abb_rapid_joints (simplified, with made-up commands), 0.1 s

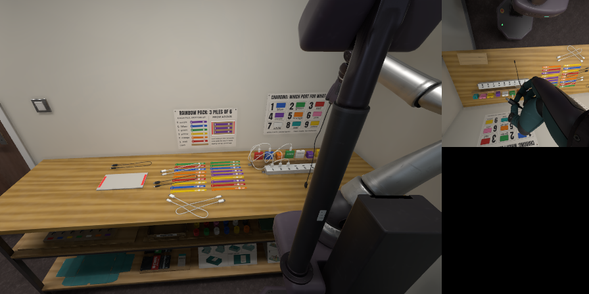R joints 98 33 126 90 -44 90 -122, 444 -119 541, 74 -46 -49, -34 39 -86, 0, tips 19 36 106, 19 56 108, 6 45 62, -11 44 55, -22 42 51. Torso joints 722. Base. Camera -380 357 823, 85 2 -52, 3 -100 0
MoveAbsJ [98.3,33.2,125.9,89.9,-43.6,90.1,-122.1], v10, fine, tool0;
g_MoveTo 0.0;
Set_thumb [18.8,35.7,105.7];
Set_index [18.5,56.4,107.5];
Set_middle [6.4,45.0,62.0];
Set_ring [-10.5,43.5,55.4];
Set_little [-22.0,42.0,50.5];
Set_torso [721.7];
Set_base [0.0,0.0,0.0];

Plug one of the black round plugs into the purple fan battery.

MoveAbsJ [98.3,33.5,125.7,89.8,-43.7,90.1,-122.4], v100, fine, tool0;
g_MoveTo 0.1;
Set_thumb [19.7,42.1,102.6];
Set_index [19.5,49.3,103.5];
Set_middle [6.4,45.0,61.9];
Set_ring [-10.1,43.3,55.6];
Set_little [-21.5,41.9,50.6];
Set_base [2.9,-28.9,0.0];
